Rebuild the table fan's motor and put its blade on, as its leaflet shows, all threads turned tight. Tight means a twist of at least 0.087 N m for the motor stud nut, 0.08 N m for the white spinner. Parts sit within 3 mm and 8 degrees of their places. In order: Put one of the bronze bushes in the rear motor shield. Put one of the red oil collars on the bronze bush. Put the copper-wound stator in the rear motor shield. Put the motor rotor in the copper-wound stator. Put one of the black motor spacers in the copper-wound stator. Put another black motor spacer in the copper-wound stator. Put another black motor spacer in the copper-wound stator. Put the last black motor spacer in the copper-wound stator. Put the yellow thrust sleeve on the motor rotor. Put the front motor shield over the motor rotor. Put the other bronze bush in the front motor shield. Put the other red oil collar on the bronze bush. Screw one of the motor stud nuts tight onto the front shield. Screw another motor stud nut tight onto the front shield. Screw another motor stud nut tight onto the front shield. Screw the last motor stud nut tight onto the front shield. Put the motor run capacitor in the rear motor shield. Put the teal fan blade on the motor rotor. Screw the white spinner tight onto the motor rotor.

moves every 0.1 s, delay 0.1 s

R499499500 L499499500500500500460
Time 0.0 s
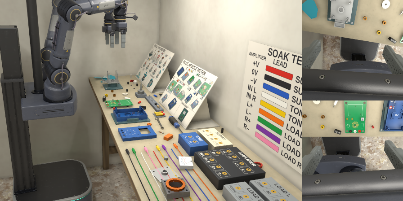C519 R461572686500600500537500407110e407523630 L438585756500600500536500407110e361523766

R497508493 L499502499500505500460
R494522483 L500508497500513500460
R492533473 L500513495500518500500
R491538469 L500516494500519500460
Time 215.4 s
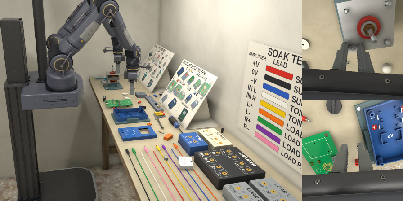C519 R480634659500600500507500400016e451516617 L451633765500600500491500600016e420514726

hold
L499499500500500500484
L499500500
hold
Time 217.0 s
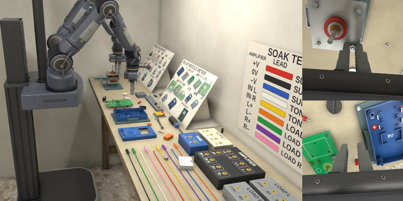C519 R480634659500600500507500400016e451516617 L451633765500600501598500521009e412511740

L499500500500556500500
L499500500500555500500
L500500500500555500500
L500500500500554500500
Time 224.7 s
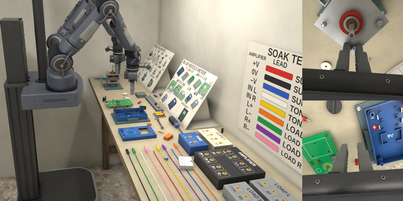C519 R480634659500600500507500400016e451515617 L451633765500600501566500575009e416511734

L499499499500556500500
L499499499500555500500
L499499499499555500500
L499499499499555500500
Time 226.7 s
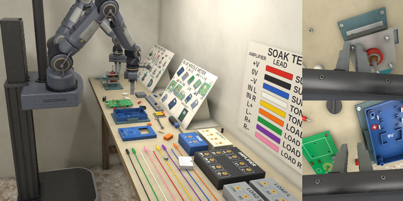C519 R480634659500600500507500400016e451515617 L451633765500600500402500521009e397518768

L499499499500556500500
L499499499500555500500
L499499499500555500500
L499499499500551500510
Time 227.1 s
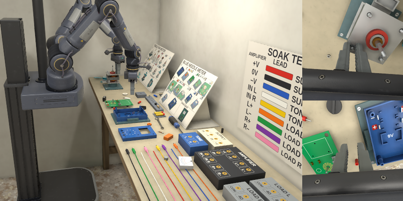C519 R480634659500600500507500400016e451515617 L451633765500600501450499587009e394521773

L499499499500531500507
L499499499500511500500
hold
hold
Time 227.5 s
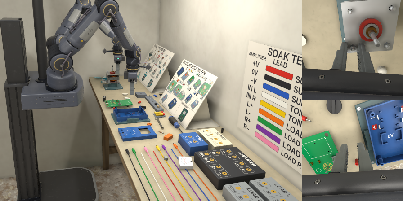C519 R480634659500600500507500400016e451515617 L451633765500600501487499599016e393523776

hold
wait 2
L500499500500477500500
L500499500500453500500
L499499499500445500500
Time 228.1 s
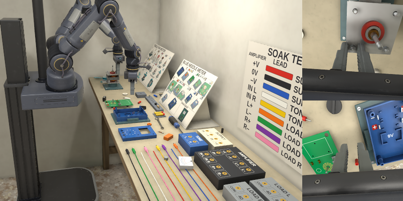C519 R480634659500600500507500400016e451515617 L451633765500600500464500593016e393523775

L499500499500445500500
L499500499500445500500e505495492
L499499499500445499500
L499499499500445500500
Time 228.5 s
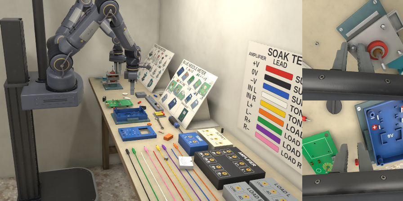C519 R480634659500600500507500400016e451515617 L451634765500600500406500535016e396520771

L499499499500446500500
L499499500500444500500
L499499500500445500500
L500499499500445500500
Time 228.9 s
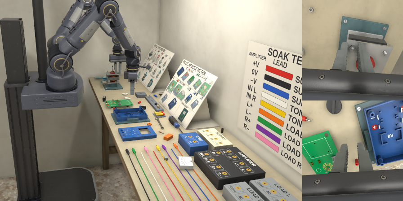C519 R480634659500600500507500400016e451515617 L451633765500600500411500454016e398517766

L499499499500444500500
L499499499500445500500
L499499499500444500500
L499500500500445500500
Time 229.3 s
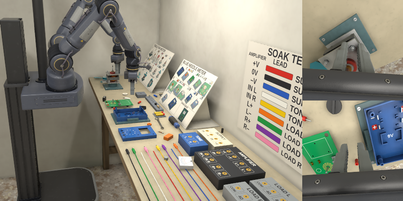C519 R480634659500600500507500400016e451515617 L451633765500600500474500404016e401514760

L499500500500444500500
L499499499500445500500
L499499499500446500500
L499499499500445500500
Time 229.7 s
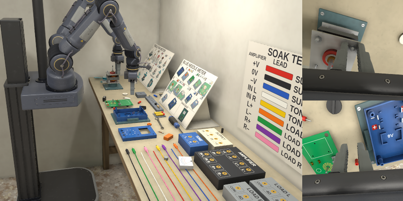C519 R480634659500600500507500400016e451515617 L451633765500600500554500416016e405512754

L499499500500444500500
L499499500500445500500
L499500499500444500500
L500500499500445500500
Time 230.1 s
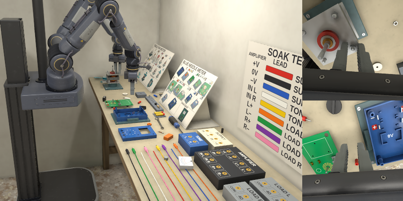C519 R480634659500600500507500400016e451515617 L451633765500600500599500485016e409511746

L499499500500445500500
L499499500500444500500
L499499499500445500500
L499500499501445500500
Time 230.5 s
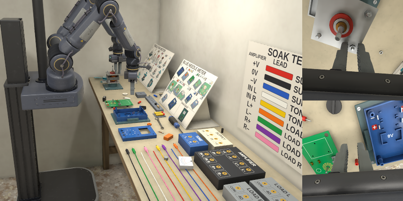C519 R480634659500600500507500400016e451515617 L451633765500600500578500563016e413511738

L499500500501445500500
L499499500500446500500
L499499500500449500500e510505484
L499499499500468500500
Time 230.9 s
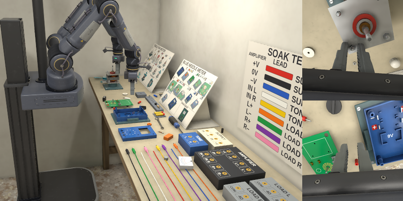C519 R480634659500600500507500400016e451515617 L451633765500600500506500600016e419513729

L499499500500489500500
hold
L499500500500500500484
hold
hold
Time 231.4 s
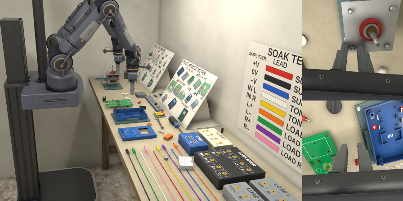C519 R480634659500600500507500400016e451515617 L451633765500600500486500599016e420513727

hold
hold
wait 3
L499499499500523500500
L499499499500545500500
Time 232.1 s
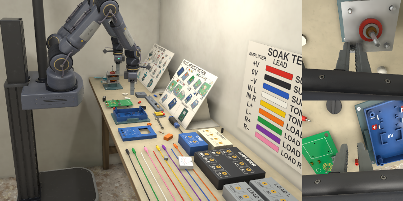C519 R480634659500600500507500400016e451515617 L451633765500600500487500599009e420514727

L499499499500552500500
L499499499499554500500
L499499499499553500500
L499499499499553500500
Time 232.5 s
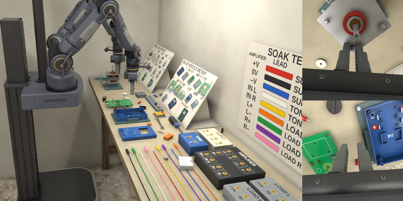C519 R480634659500600500507500400016e451515617 L451634765500600501557500582009e416512734

L499499499500553500500
L499499499500553500500
L499499499499553500500
L499499499499554500500
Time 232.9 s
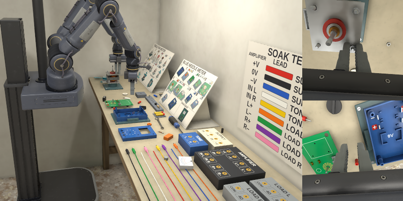C519 R480634659500600500507500400016e451515617 L451634765500600501599500517009e411511742

L499499499499553500500
L499499499500553500500
L500499499500553500500
L500499499500552500500
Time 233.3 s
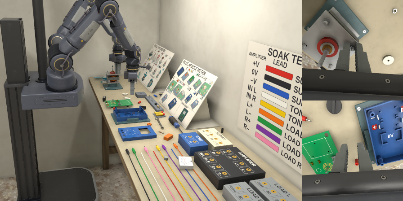C519 R480634659500600500507500400016e451515617 L451634765500600500580500440009e407511750

L500499499500553500500
L500499499500553500500
L500499499500554500500
L500499499500553500500
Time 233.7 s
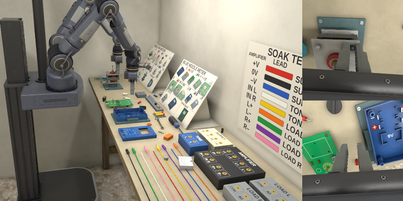C519 R480634659500600500507500400016e451515617 L451634765500600501513501401009e403513756

L500499499500554500500
L500499499500553500500
L500499499500553500500
L500499499500553500500
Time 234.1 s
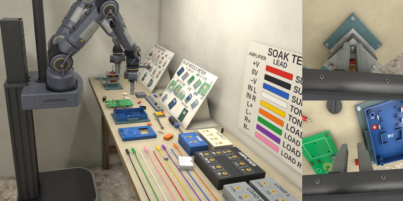C519 R480634659500600500507500400016e451515617 L451634765500600501437500422009e400515762

L500499499499553500500
L500499499499554500500
L500499499500552500500
L499499499500553500500
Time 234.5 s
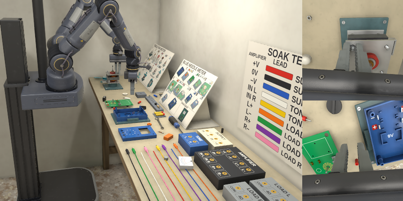C519 R480634659500600500507500400016e451515617 L451634765500600500400500492009e397518767

L499499499500553500500
L499499499500552500500
L499499499499553500500
L499499499499553500500
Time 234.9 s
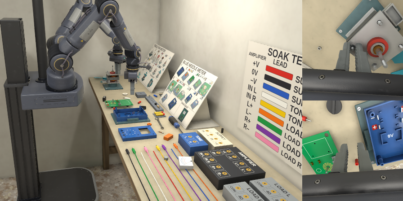C519 R480634659500600500507500400016e451515617 L451634765500600501425499566009e395520772

L499499499500553500500
L499499499500550500500
L499499499500532500500
L500499499500511500500
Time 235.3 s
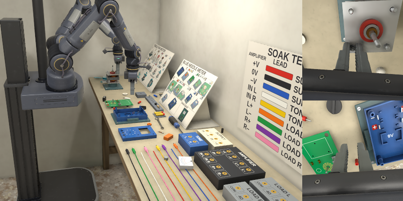C519 R480634659500600500507500400016e451515617 L451634765500600500493500600010e392524776

hold
hold
L499499499500500499510
L499499499500500499506
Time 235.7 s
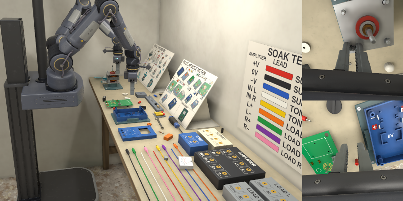C519 R480634659500600500507500400016e451515617 L451634765500600500503500600010e392524777

hold
hold
hold
hold
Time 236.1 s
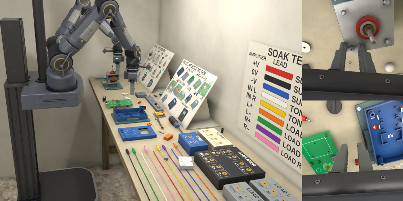C519 R480634659500600500507500400016e451515617 L451634765500600500503500600019e392524777

hold
hold
L500481500
L500462499
L501454499500498500500e482484492
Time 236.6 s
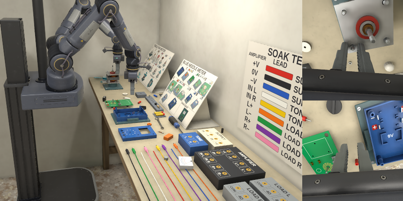C519 R480634659500600500507500400016e451515617 L451631765501600500503500600016e391523776

L503458499500495501506e486490494
L509475499500489501500e499497497
L515492498500484500500
L517505498500481500500
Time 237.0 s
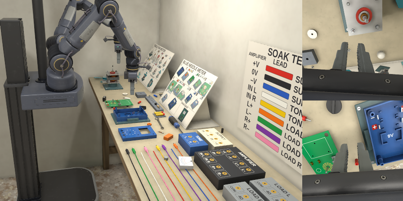C519 R480634659500600500507500400016e451515617 L454614765500600500490500600022e387518773

L516511499500481500500
L515513499500481500500
L514514499500481500500
L514514499500481499500
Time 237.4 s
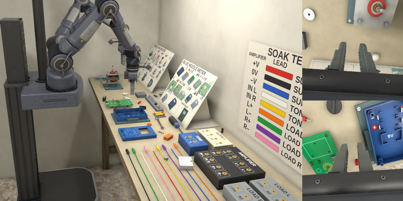C519 R480634659500600500507500400016e451515617 L461618765500600500466500594022e393521773

L514514499501481499500
L514514498501481500500
L514514498500481500500
L514514499500481499500
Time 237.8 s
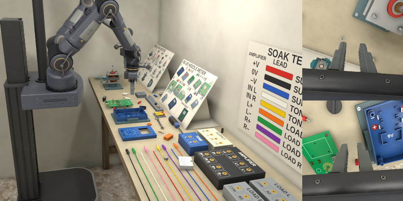C519 R480634659500600500507500400016e451515617 L467625765500600500440499580022e401525773

L514514499500481499500
L514514499500481500500
L513514499500482500500
L512514498500482500500
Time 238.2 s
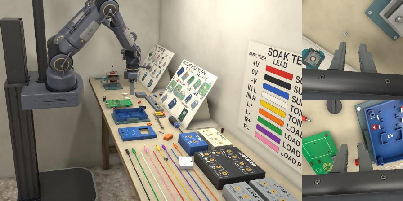C519 R480634659500600500507500400016e451515617 L474631765500600500419500559022e408530772

L511514499501481500500
L508513499501481499500
L506514499500482499500
L504517499500489500500
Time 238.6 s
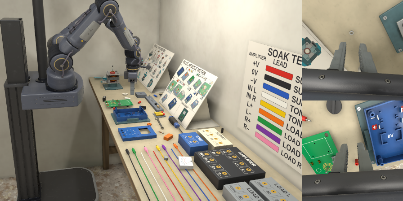C519 R480634659500600500507500400016e451515617 L479638764500600500406500534022e415534770

L503519499500496500500
L501513500
L499504500
hold
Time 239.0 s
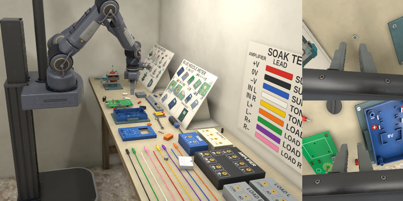C519 R480634659500600500507500400016e451515617 L481645764500600500403500524022e419538770

hold
hold
L498510500
L497521501
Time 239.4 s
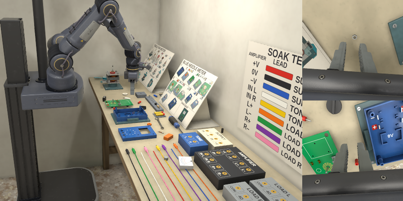C519 R480634659500600500507500400016e451515617 L480646764500600500403500525022e419538770

L497525501
L497521500
L498518500
L499513500
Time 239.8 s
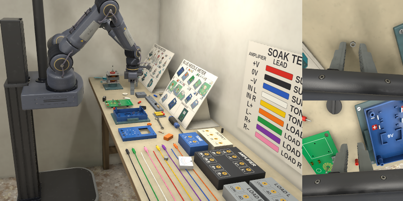C519 R480634659500600500507500400016e451515617 L479656765500600500403500525022e421544771

L499508499
hold
hold
L500499500500500500478
L500499500
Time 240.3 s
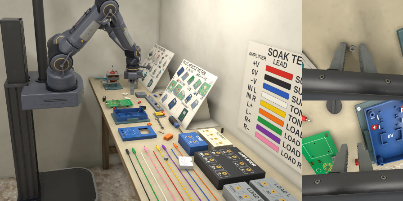C519 R480634659500600500507500400016e451515617 L479659765500600500403500525022e423546771

hold
hold
hold
hold
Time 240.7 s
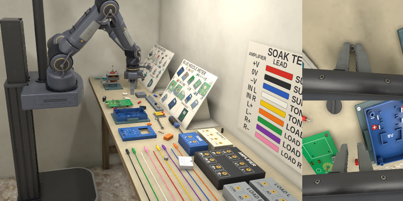C519 R480634659500600500507500400016e451515617 L480659765500600500403500525009e423546771

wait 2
L499481499
L499462499
L499451499
L499447499
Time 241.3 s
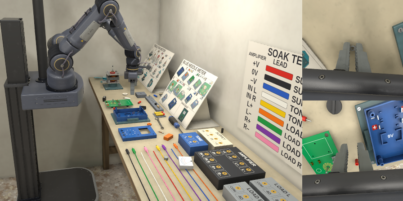C519 R480634659500600500507500400016e451515617 L479651765500600500403500524009e420541771

L499446500
L498447500500499500500
L493455501500492500500
L488464502500486500500
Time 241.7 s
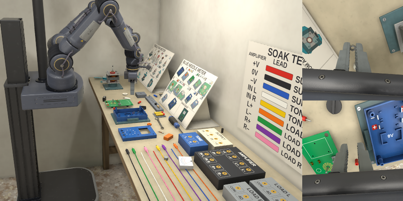C519 R480634659500600500507500400016e451515617 L479628765500600500403500524009e412529768

L480474504500483500500
L473482506500482500500
L468489507500481501500
L467494507500481501500
